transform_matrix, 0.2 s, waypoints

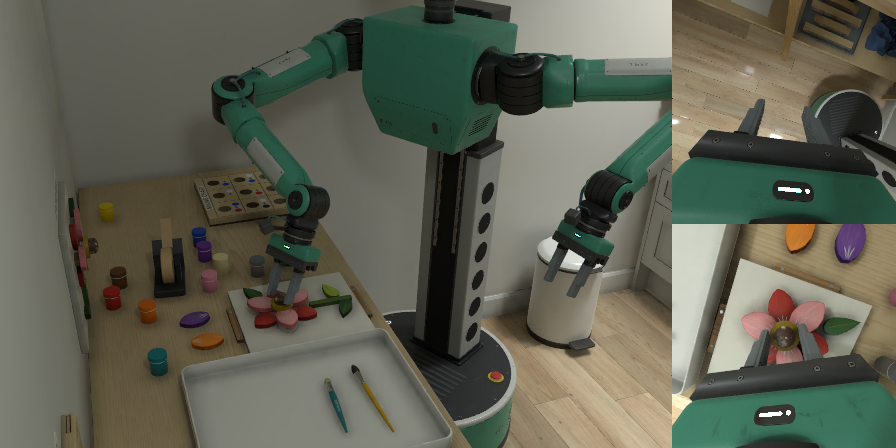R 649 51 63, 42 0 -91, 0 -100 1, 42. L 295 513 123, 39 -14 -91, -34 -94 0, 56. Base. Camera 1549 1015 936, -66 -59 -47, -67 74 1
right matrix: 0.907 0.004 0.420 0.649 0.006 -1.000 -0.005 0.051 0.420 0.007 -0.907 0.063; gripper: 0.042
left matrix: 0.856 -0.335 0.394 0.295 -0.305 -0.942 -0.141 0.513 0.418 0.000 -0.908 0.123; gripper: 0.056
base: 0.000 0.000 0.000

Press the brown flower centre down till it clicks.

right matrix: 0.906 0.004 0.424 0.649 0.005 -1.000 -0.001 0.051 0.424 0.003 -0.906 0.063; gripper: 0.004
left matrix: 0.856 -0.335 0.394 0.295 -0.305 -0.942 -0.140 0.513 0.418 0.000 -0.908 0.123
